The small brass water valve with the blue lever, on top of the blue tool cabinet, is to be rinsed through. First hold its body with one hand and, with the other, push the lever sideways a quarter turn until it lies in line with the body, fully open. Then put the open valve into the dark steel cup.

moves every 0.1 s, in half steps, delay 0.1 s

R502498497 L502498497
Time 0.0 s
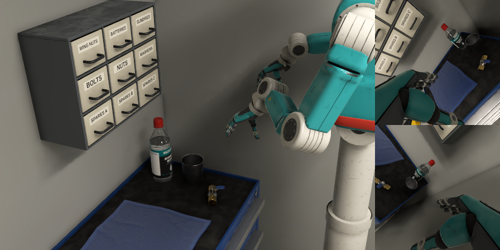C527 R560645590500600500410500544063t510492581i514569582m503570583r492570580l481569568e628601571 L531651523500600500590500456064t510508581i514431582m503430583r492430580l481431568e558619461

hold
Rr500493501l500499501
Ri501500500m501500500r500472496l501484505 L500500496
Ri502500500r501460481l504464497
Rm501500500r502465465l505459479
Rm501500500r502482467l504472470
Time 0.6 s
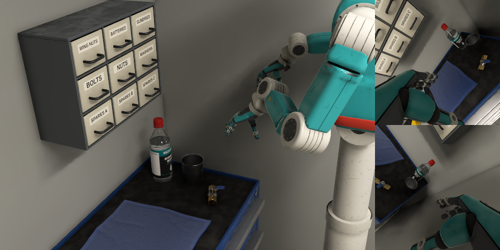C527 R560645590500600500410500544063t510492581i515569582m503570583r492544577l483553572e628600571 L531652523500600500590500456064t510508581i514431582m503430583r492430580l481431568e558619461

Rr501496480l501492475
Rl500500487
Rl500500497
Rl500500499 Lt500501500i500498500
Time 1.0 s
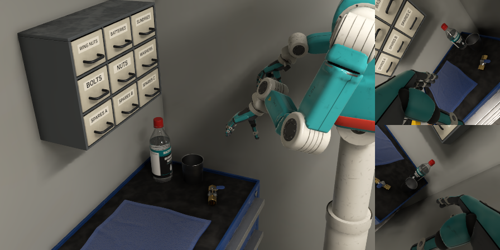C527 R560645590500600500410500544063t510492581i516569582m504570583r494527544l486526542e628600571 L531652523500600500590500456064t510508581i514431582m503430583r492430580l481431568e558619461

Rl500500499 Lt500505498i500493497m500496498r500498499
Lt500511494i500488493m500490494r500493496l500496498
Lt499514491i500482488m500487492r500487492l499492494
Lt500513491i500488492m500488492r500486491l498488489
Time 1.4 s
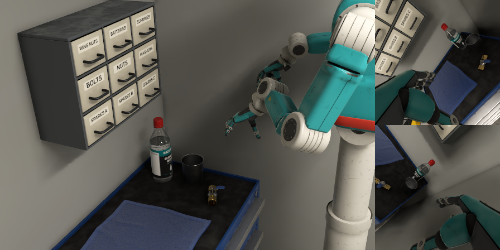C527 R560645590500600500410500544063t510492581i516569582m504570583r494527544l486526540e628600571 L531652523500600500590500456064t510515578i514423579m503424579r492426578l481430567e558619461

Lt500508493i500491493m500490493l498488488
Li500495494r500493495
hold
Lr500498498
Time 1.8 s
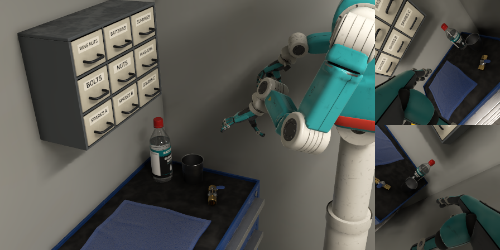C527 R560645590500600500410500544063t510492581i516569582m504570583r494527544l486526540e628600571 L531652523500600500590500456064t510525570i514414573m503413572r492413570l480418556e558619461

R495494492499498502500t500512501i500489501m500491500 L500490496505502496500
R478484489496494502500t500513501i500487501m500488500 L498468492515504486500
R461474484492492505500t500509500i500492500m500489500 L496452488523506477500
R448468481491488507500t500508500i500498500m500497500l500500499 L494446487525506473500
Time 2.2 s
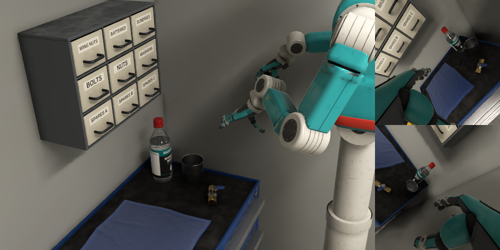C527 R557643590499600498409500542047t510503583i516559583m504561583r494527544l486526540e627601571 L531647522507600507589497454064t510525570i514412571m503412571r492412568l480418555e557619459

R442464480489486507500t500501500i500500499m500498500 L494444487525506473500
R441462479489486507500i500498500 L496444488525508473500
R442460480489488507500m500498500 L496446488527508474500i500499498
R442460480489488507500 L496446488528506472500i500499498
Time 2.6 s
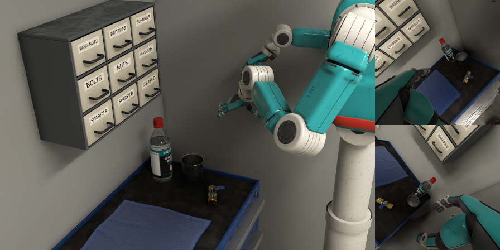C527 R544635586494599489406498533043t510505582i516557583m504558583r494527544l486526539e617602572 L530636521528593524585488448064t510525570i514412571m503412571r492412568l480417555e553617454

R442462480489486507500l500500501 L496446488526506471500i500499498
R442462480489486507500 L496446488525506473500
R442462480489486507500 L496446488525508473500
R441462481489486507500 L496446488525508473500i500498497
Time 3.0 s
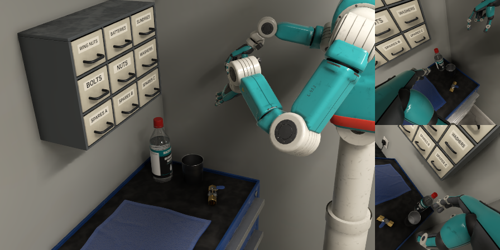C527 R531627582491598480403496524042t510505582i516557583m504557583r494527544l486526540e605601572 L529624519546580539579482442064t510525570i514413572m503412571r492412568l480417555e550614451

R442462480489486507500 L496446488526506471500
R442464480490488508500 L496448491528506472500
R448466481490488508500 L498448492527506474500
R461472484491490507500 L499450490525506473500
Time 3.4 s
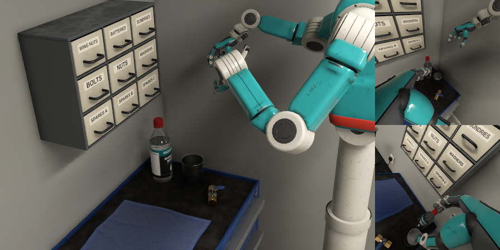C527 R517620578488595471401492514042t510505582i516557583m504557583r494527544l486526540e591598570 L527612518563559550572479434064t510525570i513412571m503412571r492412568l480417555e548613450

R475480487493494503500 L499458490521506477500i501498498
R490488494 L501476494512504488500
hold
hold
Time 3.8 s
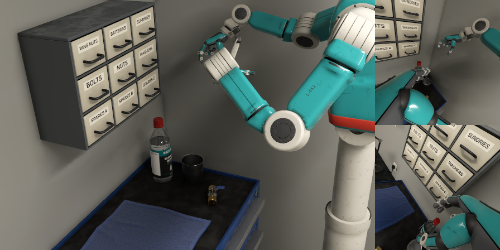C527 R512616577488593467401491511042t510505582i516557583m504557583r494527544l486526540e584594568 L527605517572545554567478429064t510525570i514412571m503412571r492412568l480417555e547612451

hold
hold
hold
R506498494 L504500498
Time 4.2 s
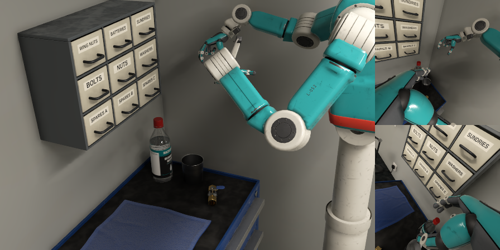C527 R512616577487594467401491511042t510505582i516557583m504557583r494527544l486526540e584594568 L527605517571545554567478429064t510525570i514412571m503412571r492412568l480417555e547612451

R509498493
Li500499498
Li500499498
Li500499498
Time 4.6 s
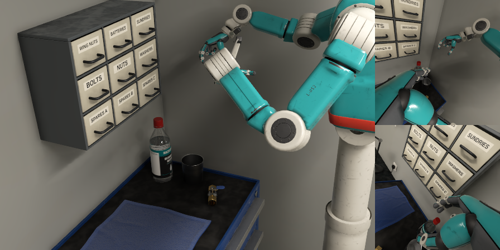C527 R513616577487594467401491511042t510505582i516557583m504557583r494527544l486526540e584594569 L527605517571545554567478429064t510525570i514413572m503412571r492412568l480417555e547612451

R504498498
R504500498 L504500498i500498497
R505504496 L504506498i500498497
R505510496e493512496 L504512498i500498497e494508499
R504518498e490520497 L504518498e490516497
R504524498e490526497 L502524497e491522499
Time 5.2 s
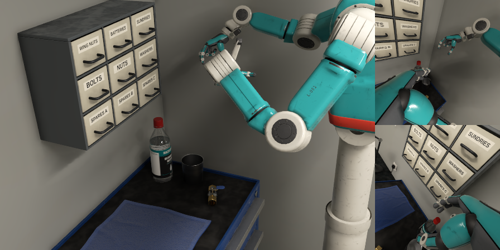C527 R513618577487594467401491511042t510505582i516557583m504557583r494527544l486526540e584596568 L527606517571545554567478429064t510525570i514413572m503412571r492412568l480417555e547613450

R505528496e493530496 L502530497e493528500
R505536496e493536496 L504536498e495534501
R504542498e493538496 L504542498i500498498e495538501
R504548498e491542495 L504548498e497540501
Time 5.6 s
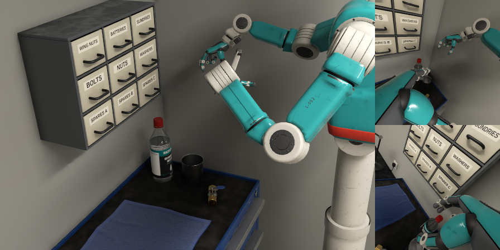C527 R513625577487594467401491511042t510505582i516557583m504557583r494527544l486526540e584603568 L527613517571545554567478429064t510525570i514412571m503412571r492412568l480417555e546619449

R505550496e492544493 L504552498e497542501
R505546496e493542496 L503548499e497540501
R505540496e494538499 L503540499e493538503
R504542498e492538498 L504540498i500499498e496538502
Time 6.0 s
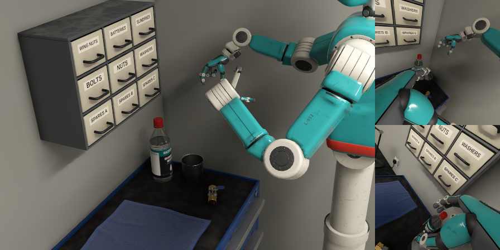C527 R513635577487594467401491511042t510505582i516557583m504557583r494527544l486526540e584613567 L527624517571545554567478429064t510525570i514412571m503412571r492412568l480417555e546628448

R504542498e493538496 L504542498i500499498e496540502
R504538498e492538498 L504538498i500499498e495538504
R504538498e494538499 L504538498e493538503
R505540496e494540499 L503542499i500498497e495540501
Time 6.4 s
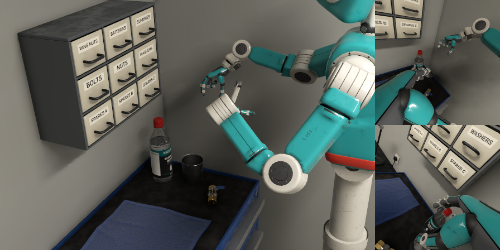C527 R513644577487594467401491511042t510505582i516557583m504557583r494527544l486526540e584622567 L527633517571545554567478429064t510525570i514413572m503412571r492412568l480417555e546637448

R505542496e495542497 L503544499i500498497e496542502
R504540498e492540498 L502542497i500498497e495540504
R504542498e492540498 L502542497e496540502
R504540498e494540499 L504540498e495540504
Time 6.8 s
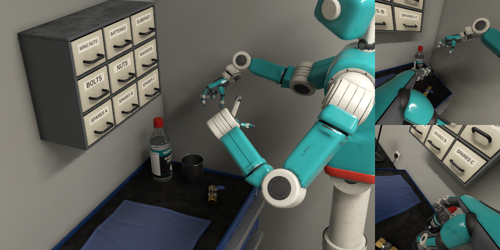C527 R513654577487594467401491511042t510505582i516557583m504557583r494527544l486526540e584631567 L527642517571545554567478429064t510525570i513413572m503412571r492412568l480417555e546646447

R504542498e495540497 L504542498e496542502
R504542498e494540499 L503542499e496540502
R504540498e494540499 L503540499i501498498e495540504
R504542498e495542497 L503542499e496542502
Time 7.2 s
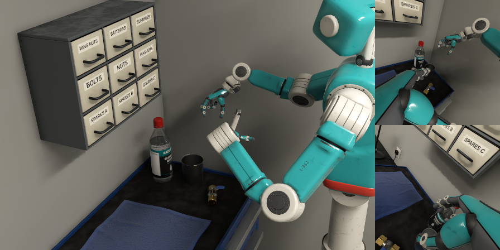C527 R513663577487594467401491511042t510505582i516557583m504557583r494527544l486526540e584641567 L527651517571545554567478429064t510525570i513412571m503412571r492412568l480417555e546655447

R505542496e495542497 L504542498e496542502
R505542496e495542497 L502544497e496540502
R504540498e494540499 L504542498e496540502
R504538498e494538499 L503540499e495540504
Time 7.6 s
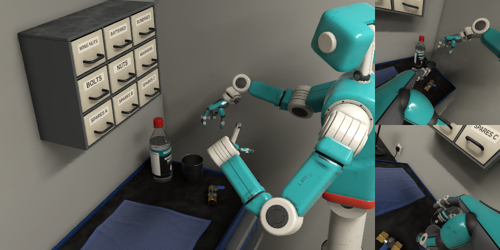C527 R513672577488594467401491511042t510505582i516557583m504557583r494527544l486526540e584651567 L527661517571545554567478429064t510525570i514412571m503412571r492412568l480417555e545664447

R504538498e494538499 L503538499e495538504
R504540498e494538499 L503540499e496538502
R504540498e494538499 L504540498e496540502
R504540498e494540499 L502542497i500499498e496540502
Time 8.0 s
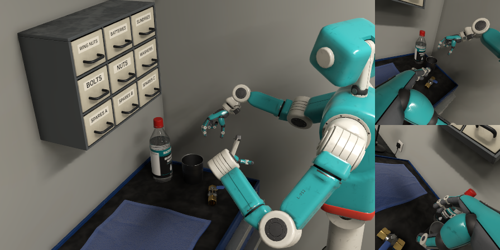C527 R513681577488594467401491511042t510505582i516557583m504557583r494527544l486526540e583660567 L527670517571545554567478429064t510525570i514412571m503412571r492412568l480417555e545673446

R504538498e494540499 L502540497i500499498e493540503
R504542498e494542499 L503542499i500499498e496540502
R504540498e494540499 L503540499e495540504
R504540498e494540499 L503540499i500498497e496540502
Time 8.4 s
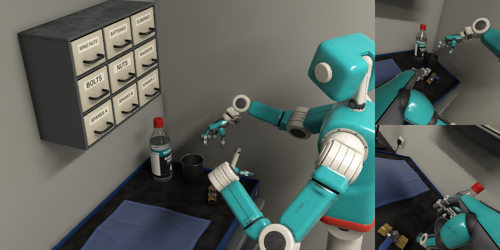C527 R513690577487594467401490511042t510505582i516557583m504557583r494527544l486526540e583669567 L527679517571545554567478429064t510525570i514413572m503412571r492412568l480417555e545681446

R504540498e494540499 L503540499i500498497e495540501
R504540498e494540499 L504540498i500498497e495540501
R504540498e496540500 L504540498e496540502
R504540498e496540500 L501542498e496540502
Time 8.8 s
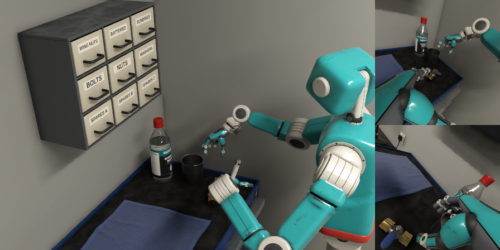C527 R513699577488594467401491511042t510505582i516557583m504557583r494527544l486526540e583678567 L527688517571545554567478429064t510525570i514413572m503412571r492412568l480417555e544690446

R504540498e494540499 L501540498e496540502
R504538498e494540499 L503540499i500498498e495540501
R504538498e494540499 L504540498e495540501
R504536498e495540501 L504536498e495538501
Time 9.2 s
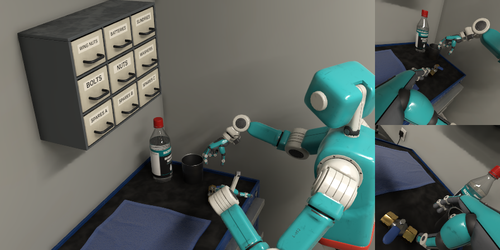C527 R513708576488594467401491511042t510505582i516557583m504557583r494527544l486526540e583688567 L527696517571545554567478429064t510525570i514412571m503412571r492412568l480417555e544699445

R504530498e495536501 L503530499e492536502
R503522499e493530500 L503524499e491530504
R503516499e493520500 L503516499e492520502
R502510497e494510499 L504510498i500499498e495510501
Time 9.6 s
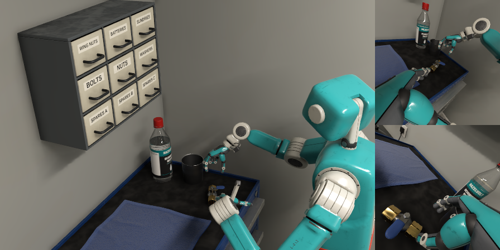C527 R513715577487594467401490511042t510505582i516557583m504557583r494527544l486526540e583696568 L527703517571545554567478429064t510525570i514412571m503412571r492412568l480417555e543706445

Li500499498
Li500499498
hold
Li500498497
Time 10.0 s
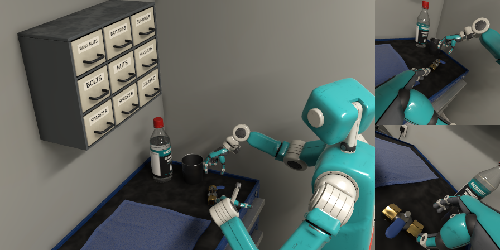C527 R513716576487594467401491511042t510505582i516557583m504557583r494527544l486526540e583698568 L527705517571545554567478429064t510525570i514413572m503412571r492412568l480417555e542708444

Li500498497
R504500498 Li500498497
hold
hold
hold
Li500498498
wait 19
R504502498
R501522498500498500500
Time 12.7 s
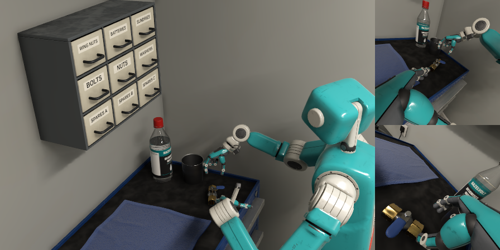C527 R513716576487594467401491511042t510505582i516557583m504557583r494527544l486526540e583698568 L527705517571545554567478429064t510525570i514411570m503412571r492412568l480417555e543708444

R498544496499496502500
R497552493501496503500
R499552495
R501542494
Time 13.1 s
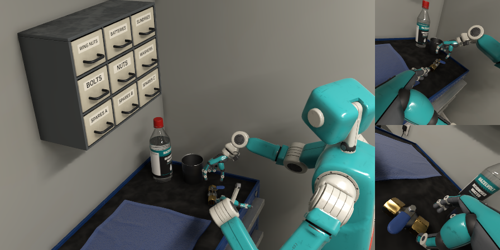C527 R512724576487593466401490509042t510505582i516557583m504557583r494527544l486526540e582700566 L527705517571545554567478429064t510525570i514411570m503412571r492412568l480417555e543708444

R501528494
R501520494
R501518494
R503510495
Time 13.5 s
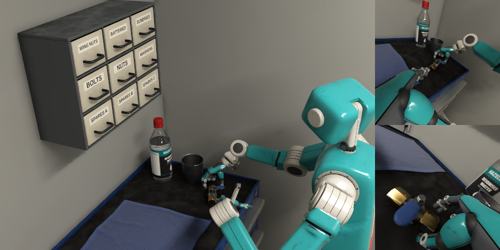C527 R511732575487593467401490509042t510505582i516557583m504557583r494527544l486526540e582701564 L527705517571545554567478429064t510525570i514411570m503412571r492412568l480417555e543708444

hold
hold
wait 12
Rt500503500i500495500m500495500
hold
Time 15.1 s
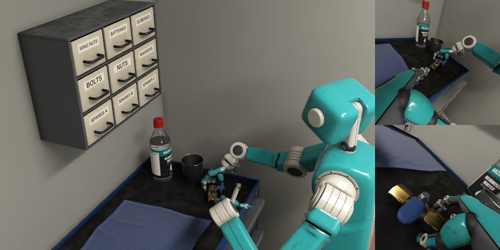C527 R511733575487593467401490509042t510505582i516557583m504557583r494527544l486526540e581701563 L527705517571545554567478429064t510525570i514411570m503412571r492412568l480417555e543708444

Rt500503500m500495500
Rt500504500i500495500m500495500
Rt500504500i500494500m500495500
Rt500504500m500495500
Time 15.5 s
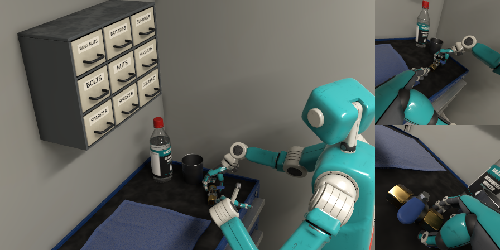C527 R511733575487593467401490509032t510509582i516550583m504550583r494527544l486526540e581701563 L527705517571545554567478429064t510525570i514411570m503412571r492412568l480417555e543708444

Rt500504500i500494500m500495500
Rt500505500i500494500m500495500
Rt500505500i500499500m500495500
Rt500501500
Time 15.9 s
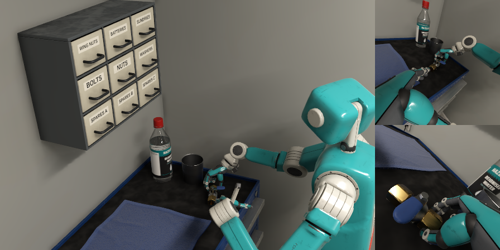C527 R511733575487593467401490509024t510512583i516545583m504545583r494527544l486526540e581701563 L527705517571545554567478429064t510525570i514411570m503412571r492412568l480417555e543708444

Rt500514496i499492497m500494497r500500499l501500499
Rt502526491i498485495m499489494r500500498l501500498
Rt503533485i497482493m499485492
Rr500500498
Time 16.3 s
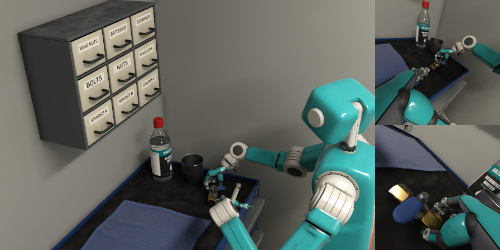C527 R511733575487593467401490509021t510513582i516545583m504544582r494527543l486526539e581701563 L527705517571545554567478429064t510525570i514411570m503412571r492412568l480417555e543708444

Ri498482494r500500498l500500498
Ri500482493
Ri500481493r500500498
hold
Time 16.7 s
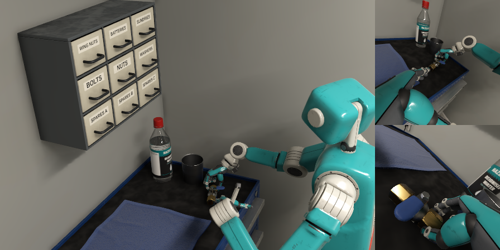C527 R511733575487593467401490509020t511514582i515545583m503544582r494527540l486526536e581701563 L527705517571545554567478429064t510525570i514411570m503412571r492412568l480417555e543708444

Rt502530486r500500498l500500498
hold
R504496498
hold
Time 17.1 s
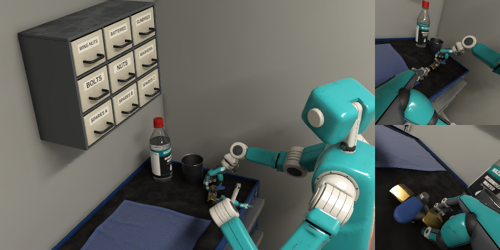C527 R511733575487593467401490509020t510514582i516545583m503544582r494526538l486526535e581701563 L527705517571545554567478429064t510525570i514411570m503412571r492412568l480417555e543708444

hold
hold
R503482495
R504468493
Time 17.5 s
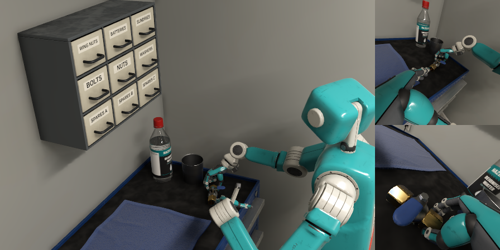C527 R511733575487593467401490509020t509514582i516544583m503544582r494526538l486526534e581701563 L527705517571545554567478429064t510525570i514411570m503412571r492412568l480417555e543708444

R505458491
R504450489
R504428486500498500500t506532485i498484493r500501499l500501500
R506410482500494500500
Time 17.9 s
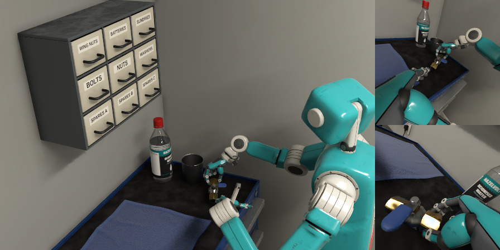C527 R511723573488594467401490508020t507513582i516543583m503544582r494526538l486526534e583701565 L527705517571545554567478429064t510525570i514411570m503412571r492412568l480417555e543708444

R516410477502482504500
R526418476506472506500
R532436477506466506500t508532485r499501499l500501499
R533452480508462507500 L502498501
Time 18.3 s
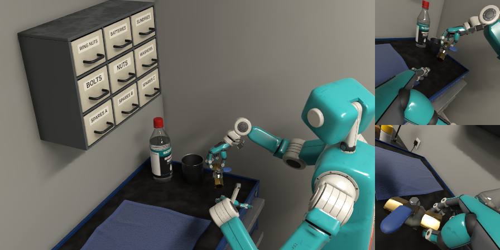C527 R514706569490594468401487493020t507513582i516543583m503544582r494527537l486527534e582697568 L527705517571545554567478429064t510525570i514411570m503412571r492412568l480417555e543708444

R533464480508462507500 L502494508506502494500
R532470482507462509500 L502490515512504488500
R532474482506462506500 L500490519514504485500
R533474480506462506500 L499488521514502485500
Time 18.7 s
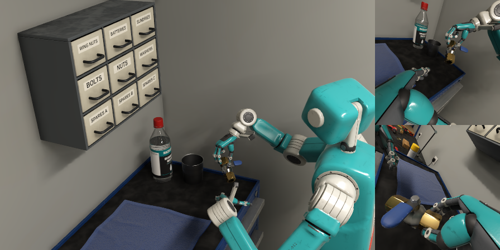C527 R521699565493596471408483465020t509513582i517543583m503544582r493528537l485528533e583694570 L527703519575538555564478427064t510525570i514411570m503412571r492412568l480417555e542708446

R529474478508462507500 L502488520515502486500
R528476477508464507500 L502488520515504486500
R524476475508464507500t507532485i497483493m500486494 L500488519514504485500
R524478472508462507500 L500488519514504485500
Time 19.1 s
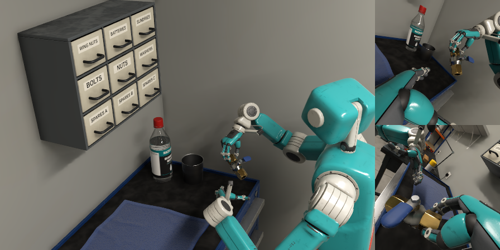C527 R527694561496597475422482440020t509513582i517543583m503543582r493528537l485528533e583693571 L527701524580523556560479423064t510525570i514411570m503412571r492412568l480417555e542710451

R520478470508462507500e491480504 L502490520513504487500
R519478467506462506500e492478505 L502490520513504487500
R518480466506462506500i494482492e492476505 L502488520515502486500
R516480465508462507500e490472506 L500488519515502486500
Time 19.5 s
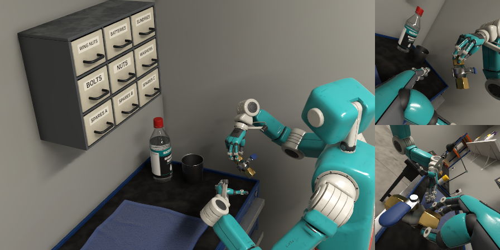C527 R531690555498598480443482420020t510513582i519543583m502543582r493528537l485528533e582689572 L527698529583509555556481419064t510525570i514411570m503412571r492412568l480417555e542711457

R514480464508464507500e489474503 L501488517514504485500
R513482463508464507500e487476499 L503488518514504485500
R513482463508462507500t506533485i492482492e484478495 L502488520514504485500
R514482462508462507500e480472495 L502488520514504485500
